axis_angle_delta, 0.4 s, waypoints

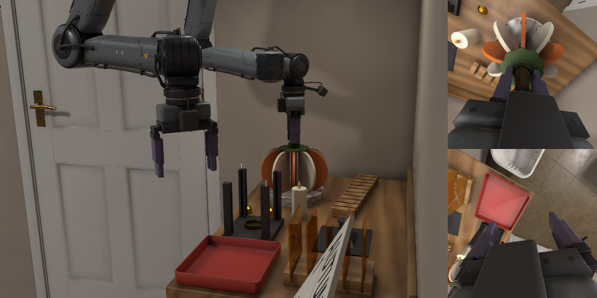R 160 -350 1050, 0 0 -100, -78 -62 0, 94. L 257 229 988, 0 0 -100, -34 94 0, 36. Base. Camera 542 -1247 1310, -31 92 -23, 95 31 -3

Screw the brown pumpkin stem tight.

right position: 0.0 0.0 0.1
left position: 0.1 0.0 0.1; rotation: 0.20 -0.34 -0.92 0.4; gripper: 0.3
base: 0.0 0.0 0.0
